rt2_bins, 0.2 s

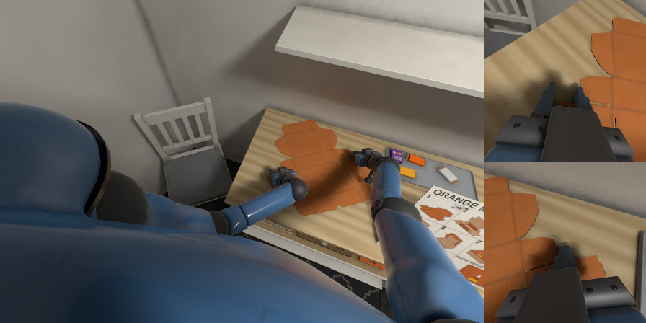R 759 -306 19, 67 23 -71, 45 -88 15, 0. L 522 29 18, 57 40 -72, 58 -82 0, 40. Base. Camera 90 26 823, 46 18 -87, 37 -93 0

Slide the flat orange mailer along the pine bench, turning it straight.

0 128 128 128 128 128 128 255 128 128 128 128 128 128 145 128 128 128
